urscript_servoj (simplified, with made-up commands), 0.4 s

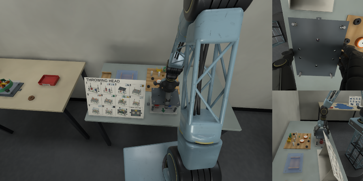R joints 2 28 -10 130 10 23 -9, 538 -87 947, 0 -1 -100, 98 -18 0, 146, tips 0 -87 176, 30 81 179, 0 82 179, -30 81 179. Torso joints 569. Base. Camera 15 194 1714, 61 -8 -79, -12 -99 0
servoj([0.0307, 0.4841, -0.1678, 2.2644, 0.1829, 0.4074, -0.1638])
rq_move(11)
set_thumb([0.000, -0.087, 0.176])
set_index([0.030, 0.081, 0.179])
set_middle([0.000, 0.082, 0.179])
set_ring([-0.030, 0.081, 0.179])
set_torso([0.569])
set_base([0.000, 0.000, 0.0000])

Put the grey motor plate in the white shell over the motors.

servoj([0.0398, 0.5083, -0.1572, 2.2652, 0.1903, 0.3824, -0.1703])
rq_move(36)
set_thumb([0.000, -0.069, 0.181])
set_index([0.030, 0.069, 0.181])
set_middle([0.000, 0.074, 0.181])
set_ring([-0.030, 0.069, 0.181])
